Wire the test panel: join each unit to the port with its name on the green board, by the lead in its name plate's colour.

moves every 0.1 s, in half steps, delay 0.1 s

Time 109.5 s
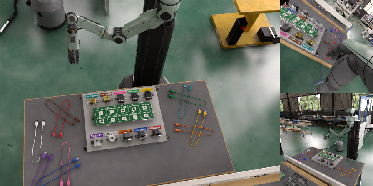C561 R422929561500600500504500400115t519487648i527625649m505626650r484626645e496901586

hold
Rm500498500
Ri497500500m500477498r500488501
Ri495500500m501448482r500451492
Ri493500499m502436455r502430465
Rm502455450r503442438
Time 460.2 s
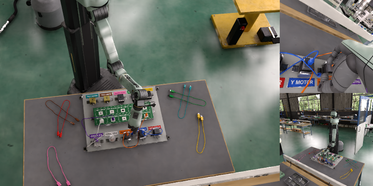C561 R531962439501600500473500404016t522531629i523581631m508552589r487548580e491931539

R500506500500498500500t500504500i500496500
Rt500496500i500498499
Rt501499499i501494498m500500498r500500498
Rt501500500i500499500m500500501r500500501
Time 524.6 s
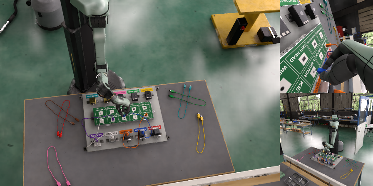C561 R510966464512583445598497518001t520541649i522569651m508554575r487551567e464963557

R506506503482498510500
R501504501489498506500
R500502500
hold
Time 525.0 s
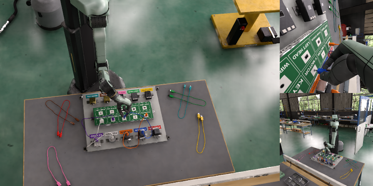C561 R511967464507576436598506519001t519541649i522569651m508554575r487551567e464964562

hold
R500502503
R501504504
R500506503
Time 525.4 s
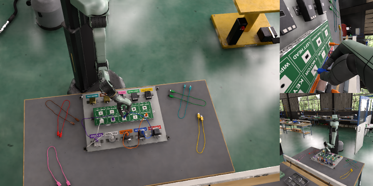C561 R511968464507576435598506519001t519541649i522569651m508554575r487551567e464965563

R500506500
R500506500
R500506500t500510497i501489496
hold
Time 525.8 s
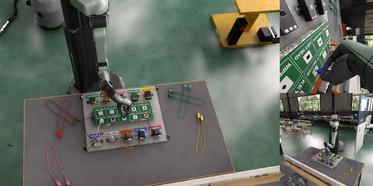C561 R511969464507576435598506519001t519541649i522569651m508554575r487551567e464965563

hold
hold
R500498500t503512497i501491497
hold
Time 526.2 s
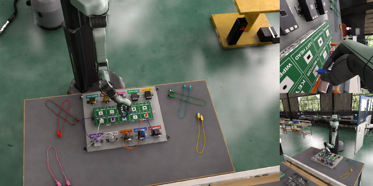C561 R511969464507576435598506519001t517540649i522568650m508554575r487551567e464965564

R503498500
R506500497
hold
R501504499
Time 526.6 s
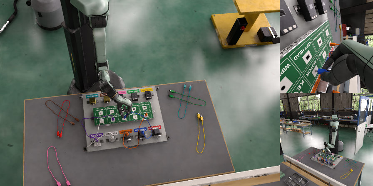C561 R512969464507576435598506519001t517541649i522569650m508554575r487551567e464965563

R500506500
hold
R500504500
R500504500t503514497i502489497
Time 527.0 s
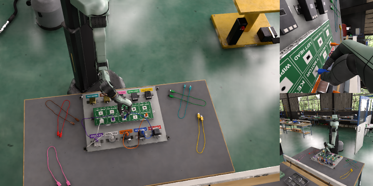C561 R512969464507576435598506519001t517541649i522569650m508554575r487551567e464965563

Rt503515496i502487496
Rt504517495i503485495
Rt504520493i503481493
R499504499t505523492i504478491
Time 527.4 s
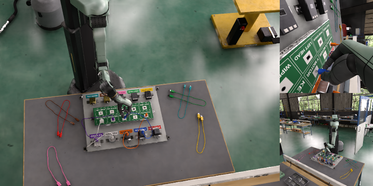C561 R512970464507576435598506519000t517542649i522569651m508554575r487551567e464965564

R497504497
R494506497
R493506499
R494508500
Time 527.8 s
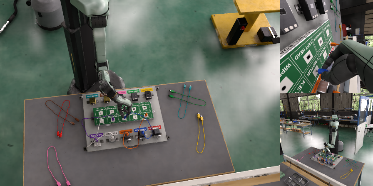C561 R512970464508576435598506519000t517543649i523569651m508554575r487551567e464965563

hold
hold
R497506497
hold
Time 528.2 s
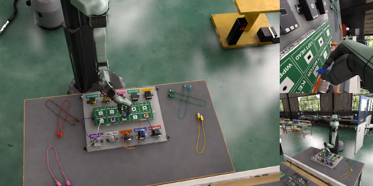C561 R511970464508576435598506519000t517543649i523569651m508554575r487551567e464965564

R494506497
hold
hold
hold
